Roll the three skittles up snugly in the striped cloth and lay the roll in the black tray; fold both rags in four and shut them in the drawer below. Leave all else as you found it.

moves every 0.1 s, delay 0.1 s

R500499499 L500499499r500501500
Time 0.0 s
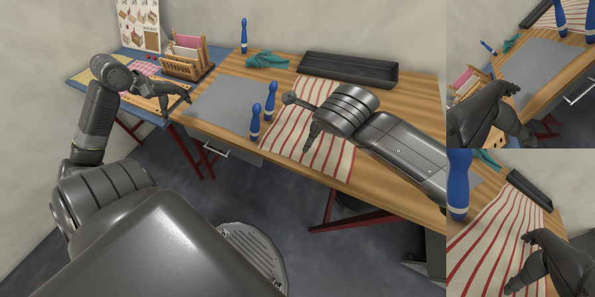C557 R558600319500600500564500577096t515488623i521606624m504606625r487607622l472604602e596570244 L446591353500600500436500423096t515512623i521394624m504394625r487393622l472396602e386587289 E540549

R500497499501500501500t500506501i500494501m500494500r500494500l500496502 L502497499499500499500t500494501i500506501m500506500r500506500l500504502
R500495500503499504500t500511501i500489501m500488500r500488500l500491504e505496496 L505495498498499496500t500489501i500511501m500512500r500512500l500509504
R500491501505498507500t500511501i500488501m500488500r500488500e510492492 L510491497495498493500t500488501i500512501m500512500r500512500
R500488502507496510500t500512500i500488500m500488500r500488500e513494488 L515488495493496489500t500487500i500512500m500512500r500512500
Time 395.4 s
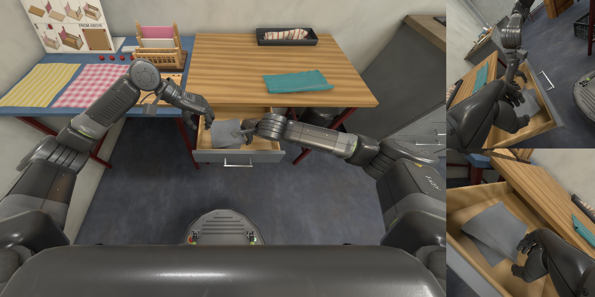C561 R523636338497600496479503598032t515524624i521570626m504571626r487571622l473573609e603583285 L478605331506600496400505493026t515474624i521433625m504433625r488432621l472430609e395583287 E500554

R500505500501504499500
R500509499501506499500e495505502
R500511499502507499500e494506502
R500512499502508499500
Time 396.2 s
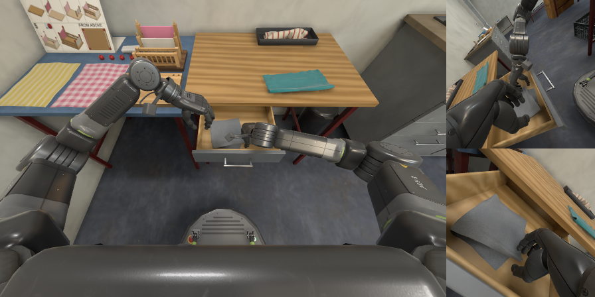C561 R523643338500600500494500600032t515524624i521570626m504571626r487571622l473573609e600587285 L478605331506600496400505493026t515474624i521433625m504433625r488432621l472430609e395583287 E500554

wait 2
R501499500
hold
Rt500506500i500494500m500494500r500495500l500495500
R500499499
R500499498t500506500i500494500m500494500r500495500l500495500
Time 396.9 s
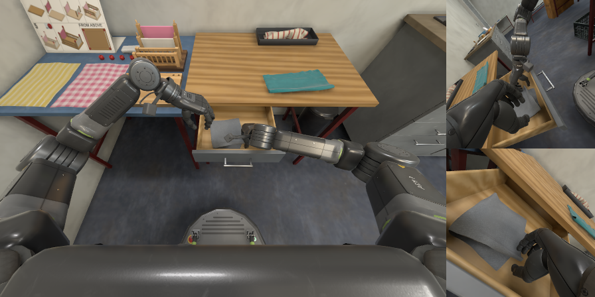C561 R523643338500600500495500600030t515525624i521569626m504569626r487570622l473572609e599588285 L478605331506600496400505493026t515474624i521433625m504433625r488432621l472430609e395583287 E500554

Rt500505500i500494500m500494500r500494500l500495500
Rt500504500i500494500m500494500r500495500l500495500
Rt500504500i500494500m500494500r500494500l500495500
Rt500504500i500493500m500494500r500494500l500495500
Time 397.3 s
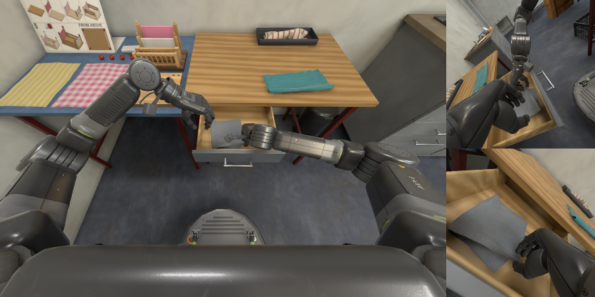C561 R523643338500600500495500600014t515532624i521561626m504561626r487562622l473564609e599588285 L478605331506600496400505493026t515474624i521433625m504433625r488432621l472430609e395583287 E500554

Rt500505500i500493500m500494500r500494500l500495500
Rt500505500i500492499m500494499r500494500l500495500
Rt500506500i500492499m500494500r500494500l500495500
Rt500506499i500493498m500494499r500494500l500495500
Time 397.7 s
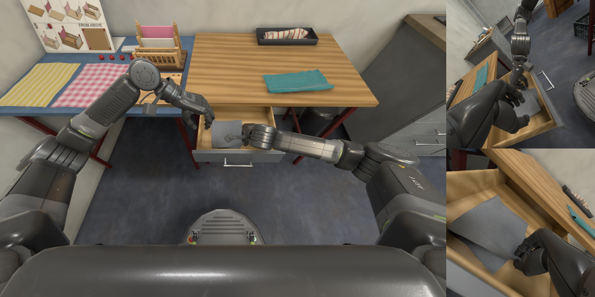C561 R523643338500600500495500600003t515536625i521554626m504554626r487555622l473558609e599588285 L478605331506600496400505493026t515474624i521433625m504433625r488432621l472430609e395583287 E500554

Rt500507499m500494499r500494500l500495500
Ri499497499m500497498l500494500
Rt501512496i499494498m501496498
Rt502518494i499491497m501495497
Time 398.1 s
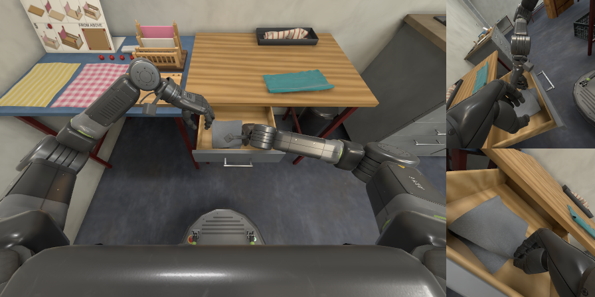C561 R523643338500600500495500600000t514537626i521551626m503551627r487548622l472552609e599588285 L478605331506600496400505493026t515474624i521433625m504433625r488432621l472430609e395583287 E500554

Rt502519493i499489496m501494497
hold
hold
R500497499498500500500
R500495499497500500500
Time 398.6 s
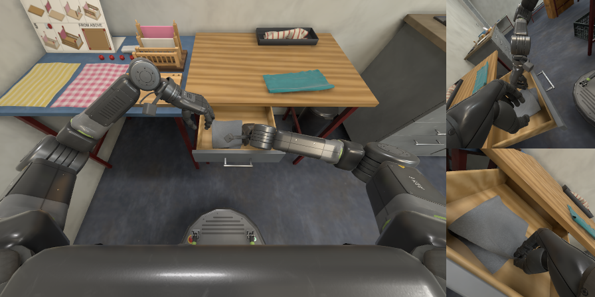C561 R523643338500600500495500600000t514537625i521551626m504551626r487547622l473549609e599588285 L478605331506600496400505493026t515474624i521433625m504433625r488432621l472430609e395583287 E500554

R499492499494500500500
R499491499492500499500
R498491498491500499500
R497491496490500499500
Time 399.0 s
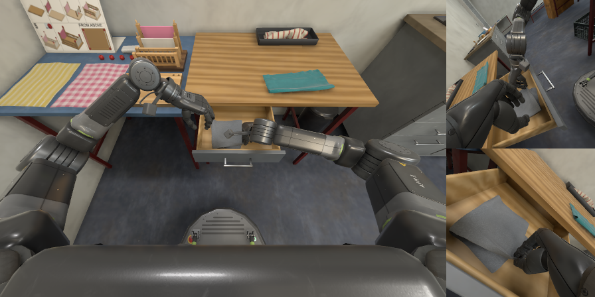C561 R523641337501600493495507600000t514537625i521551626m504551626r487547622l473549609e598586287 L478605331506600496400505493026t515474624i521433625m504433625r488432621l472430609e395583287 E500554

R497493495491500500500
R497494496492500500500
R498496496494500500500
R498497497496500500500
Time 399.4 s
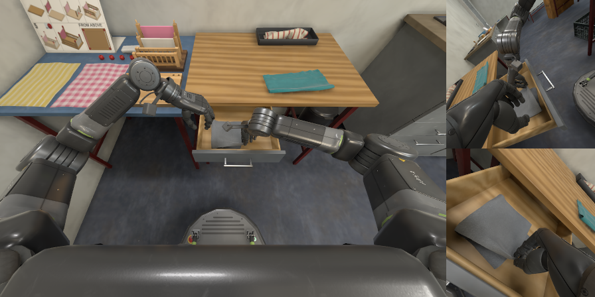C561 R522639335501598481495519598000t514537625i521551626m504551626r487547622l473549609e596584289 L478605331506600496400505493026t515474624i521433625m504433625r488432621l472430609e395583287 E500554

hold
hold
hold
R500499498499500500500
R499499497497501500500
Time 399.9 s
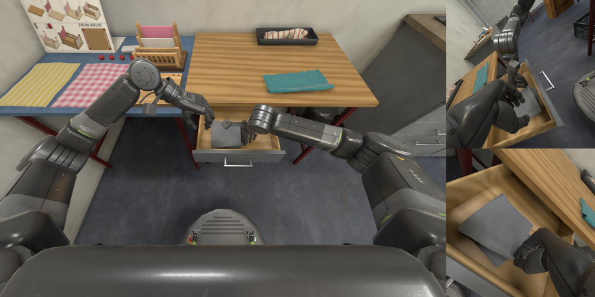C561 R522638335501597478495522597000t514537625i521551626m504551626r487547622l473549609e596584290 L478605331506600496400505493026t515474624i521433625m504433625r488432621l472430609e395583287 E500554

R499499496495502499500
R498499496493502499500
R498500495492502500500
R498500494492502500500
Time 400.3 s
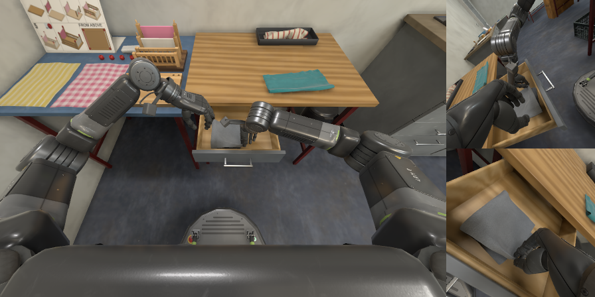C561 R521638333501596470497530595000t514538625i521551626m504551626r487547622l473549609e594584291 L478605331506600496400505493026t515474624i521433625m504433625r488432621l472430609e395583287 E500554

R498500493492503500500
R497501493492503500500
R498504494492503500500
R498507494493503500500e495500502
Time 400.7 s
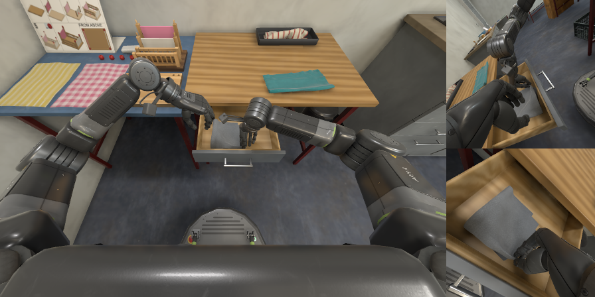C561 R520639331500592460501540592000t514538625i521551626m504551626r487547622l473549609e592584292 L478605331506600496400505493026t515474624i521433625m504433625r488432621l472430609e395583287 E500554

R499507495495502500500
R499505496
R499502498499501500500
hold
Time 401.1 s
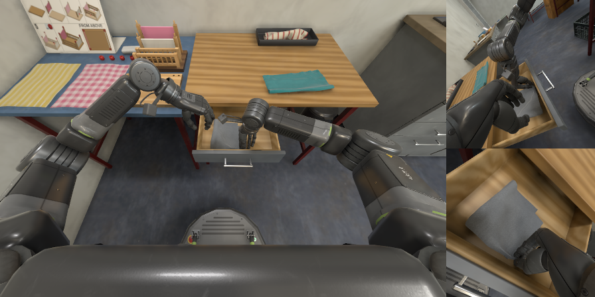C561 R519642329499589455503545589000t514538625i521551626m504551626r487547622l473549609e591585293 L478605331506600496400505493026t515474624i521433625m504433625r488432621l472430609e396583287 E500554

R500499499
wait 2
R501499500t502517494i499492497m500495497r500501500l499501500
R501498501t501508497i500502500m500502499r500507500l499505500
Rt501497499i500508500m500509500r500512500l499511500
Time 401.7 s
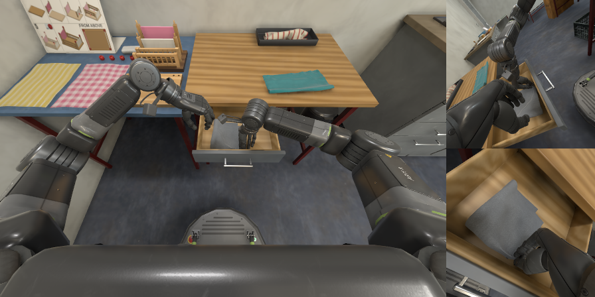C561 R519642329499589455503545589000t514538625i521552626m504551626r487548622l472550609e590585293 L478605331506600496400505493026t515474624i521433625m504433625r488432621l472430609e395583287 E500554

Rt501493500i499506499m500511500r500514500l500514500
R500499500t500491500i499510499m500509499l500509500
R500498500t500495500i500506500m500504500l501506500
R500492502501499500500m500501500
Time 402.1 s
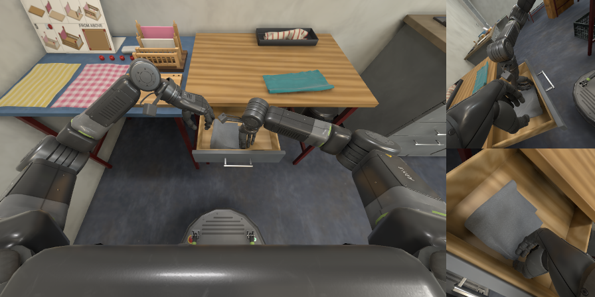C561 R519642330499589455503545589015t515532625i521561625m504562625r487562622l472563609e590585293 L478605331506600496400505493026t515474624i521433625m504433625r488432621l472430609e395583287 E500554

R501484505501498500500
R503473509503495500500
R504466511505493501500i500499500
R506463510509490502500
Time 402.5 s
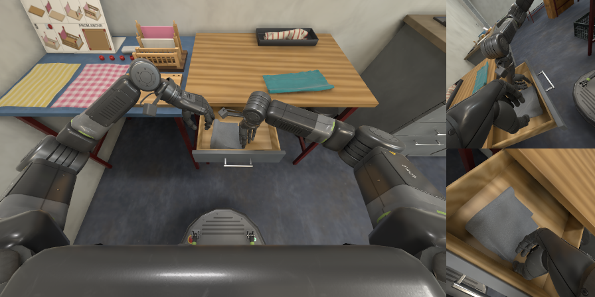C561 R520635332500590457499543590017t515531624i521563626m504563626r487563622l473565609e591583294 L478605331506600496400505493026t515474624i521433625m504433625r488432621l472430609e396583287 E500554

R507462509511489503500
R508463508512488503500
R509465507511488503500
R509467506511487504500e519484494
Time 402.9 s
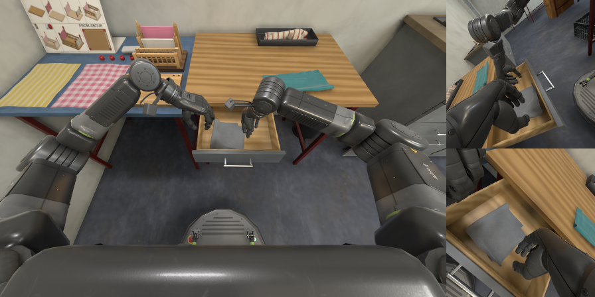C561 R523621336503595470485530594016t515531624i521562626m504563626r487563622l473565609e596577294 L478605331506600496400505493026t515474624i521433625m504433625r488432621l472430609e395583287 E500554

R508469505510486504500
R506471504508485504500
R506473504507485504500
R505477503506486504500
